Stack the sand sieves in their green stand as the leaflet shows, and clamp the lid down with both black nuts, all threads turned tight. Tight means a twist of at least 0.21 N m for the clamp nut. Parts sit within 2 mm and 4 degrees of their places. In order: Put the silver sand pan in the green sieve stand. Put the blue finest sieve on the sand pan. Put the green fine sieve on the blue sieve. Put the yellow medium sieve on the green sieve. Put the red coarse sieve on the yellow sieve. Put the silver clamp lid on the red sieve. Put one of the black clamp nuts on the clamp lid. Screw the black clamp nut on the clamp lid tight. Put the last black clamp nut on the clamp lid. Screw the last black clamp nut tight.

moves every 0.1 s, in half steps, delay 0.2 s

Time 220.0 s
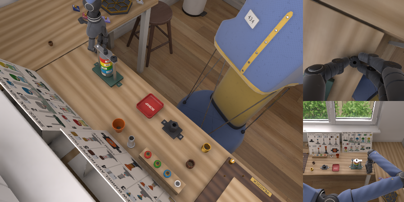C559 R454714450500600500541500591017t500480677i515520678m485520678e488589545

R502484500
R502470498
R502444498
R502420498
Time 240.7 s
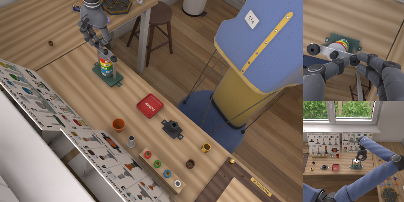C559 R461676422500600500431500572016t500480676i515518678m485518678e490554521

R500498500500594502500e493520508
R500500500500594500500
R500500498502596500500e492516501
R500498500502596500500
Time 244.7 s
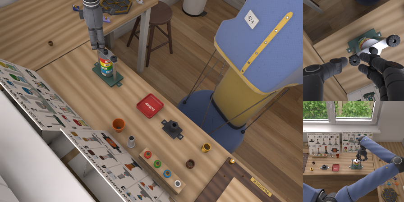C559 R460675423500600500550500413025t500475676i515523678m485523678e488559523

R502498498500406500500
R502498498500406500500e502492498
R502496496498406500500
R502496496498406500500e504488494
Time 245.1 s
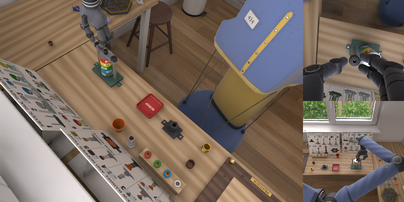C559 R460675423500600501591500459025t500475676i515523678m485523678e489558522

R502498498500406500500
R504496496500406500500
R504496498500406500500e504486494
R504496500500406500500
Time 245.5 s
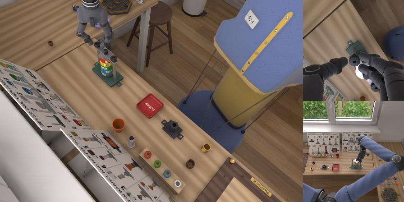C559 R460675422500600500592500538025t500475676i515523678m485523678e490555521

R504496498500404500500e505486492
R504498498500404500500
R504496496500406500500e504486494
R504498498498406500500
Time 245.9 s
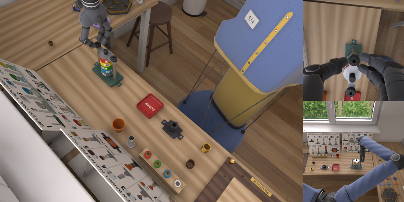C559 R460675422500600501543500590025t500475676i515523678m485523678e491550519

R504496500498406500500e506486494
R504498500500406500500
R504498498500406500500
R504500500500406500500e507486490
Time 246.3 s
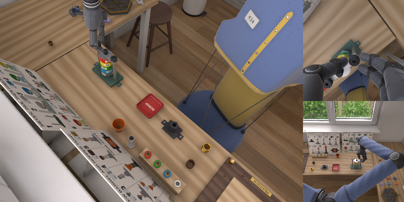C559 R460675422500600500472500596025t500475676i515523678m485523678e493546517

R504500500500406500500
R504498500500406500500t500504500i500497500m500496500
R504500500500412500500i500496500e487530515
R504498500500424500500t500504500m500496500e471566532
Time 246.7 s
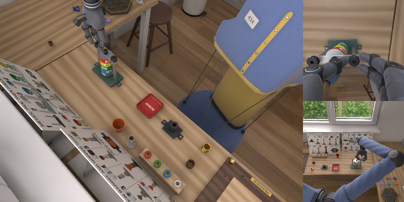C559 R461676422499600500421499561025t500475676i515523678m485523678e495543515

R502500502500456498500t500504500i500496500m500501500
R502500500500486500500t500502500i500499500m500499500e491522507
R504498498500498500500t500506498i500497499m500496499
R502498500t500509496i500495498m500493498
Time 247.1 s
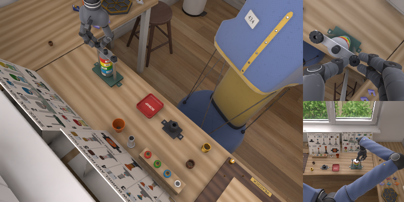C559 R461676423500600500402500520019t500478677i515519678m485520678e491551520

Rt500507497m500494498
R502498500500506500500
R502498498502534500500t500508497i500494498m500494498e483538513
R502498498502566502500t500507498i500495499m500495499
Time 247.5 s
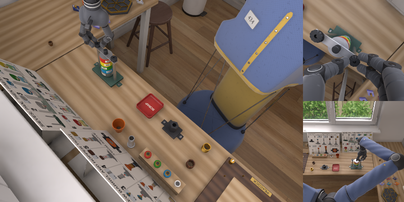C559 R461676423500600500402500520017t500479676i515519678m485519678e491551520

R500498498500584502500
R500496498500592502500t500508498i500495499
R500498498500592500500t500510497i500494498m500494498e494518506
R500498498500590500500
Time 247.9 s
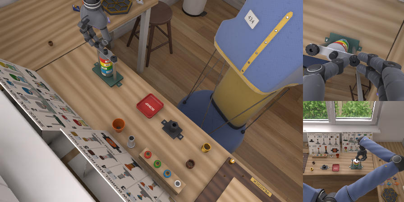C559 R461676423500600500424500565017t500479676i515519678m485518678e488559523

R500498498502590500500e496504496
R500498500502592502500e498500498
R500498500500594502500
R500498500500594502500e496516506
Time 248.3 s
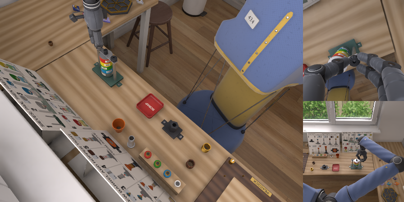C559 R460676422500600500484500599017t500479676i515518678m485518678e488560522

R500498502500594500500
R500498500502596500500e496512506
R500498502502596500500
R502498502502596500500
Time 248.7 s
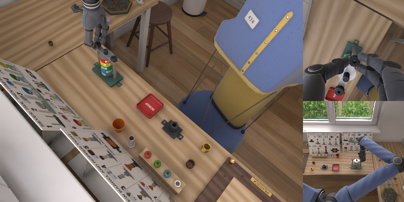C559 R460676422500600500553500585017t500480676i515519678m485519678e487563523

R502498502500596502500e496516506
R502498502500594502500
R504498502502594500500
R504498502502596500500e496514502
